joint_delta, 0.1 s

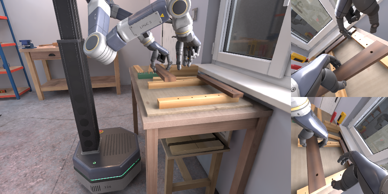R joints 83 46 -52 87 72 -97 -59, 413 -421 941, 0 0 -100, 71 71 0, 60, tips 15 9 124, 24 84 125, 6 84 125, -10 40 66, -22 39 59. L joints -45 68 -79 52 30 -90 98, 354 -284 894, 0 1 -100, -100 -1 0, 43, tips 15 -17 124, 24 -75 125, 6 -75 125, -10 -43 56, -22 -42 51. Torso joints 613. Base. Camera 167 -1022 1065, 13 91 -39, 99 -15 -2

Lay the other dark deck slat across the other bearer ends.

R500500500500500500501501t500500500i500500500m500500500r500500499l500500500 L408497515376496552505486t501481496i499510498m499509498r500500500l501501501 B500500500
